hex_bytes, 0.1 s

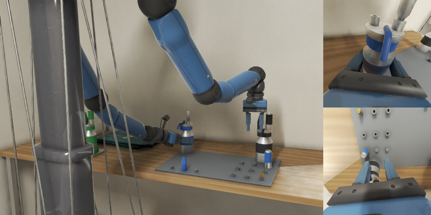R 384 323 1367, 0 100 0, -95 0 32, 40. L 112 423 1596, 84 26 47, 48 0 -88, 71. Base. Camera 1338, 0 16 99, 100 3 0

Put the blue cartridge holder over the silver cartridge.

82873F8C67FC80F71D91C8008008008008008005D1800800800
